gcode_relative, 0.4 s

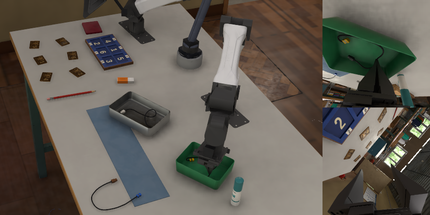R 272 -317 130, 93 17 -33, 9 77 64, 75. L 301 535 26, 26 17 -95, -55 84 0, 0. Camera 1082 1372 1170, -45 -64 -63, -84 54 4

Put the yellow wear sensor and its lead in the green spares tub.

T2 G91 G1 X-0.1 Y-0.1 Z-0.4 A0.0 B0.0 C0.0 S32.0
